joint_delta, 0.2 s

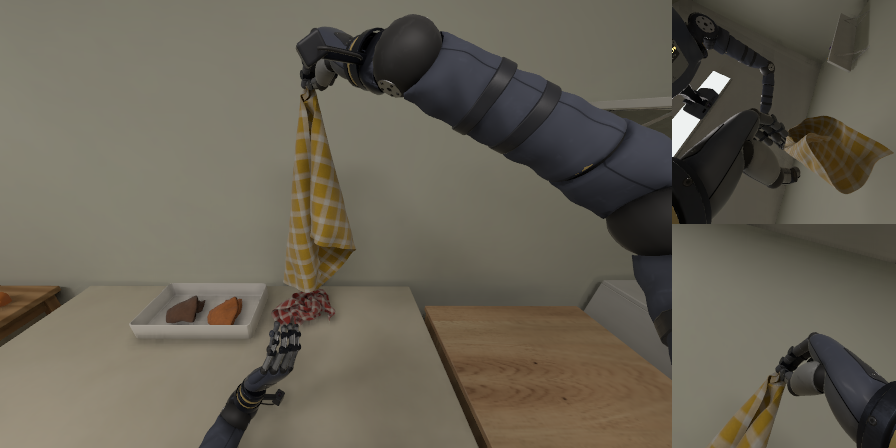R joints 120 22 -76 83 46 -42 59, 626 49 1564, 74 45 -50, 43 26 87, 0, tips 13 52 120, 20 56 125, 4 58 126, -13 51 122, -27 53 110. L joints 7 13 -16 78 -14 73 -44, 527 124 1050, 74 -10 66, 49 75 -44, 51, tips 15 -14 125, 21 -80 126, 4 -80 126, -13 -80 122, -28 -82 110. Torso joints 766. Base. Head 0 25. Camera 142 0 1510, 91 0 -42, 0 -100 0

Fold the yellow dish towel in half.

R503493500492502500497500t507524485i499480490m501488494r500500500l500500500 L528496489471488514440500t500499500i500501500m500500500r500500500l500501500 T499 B500500500 E500500
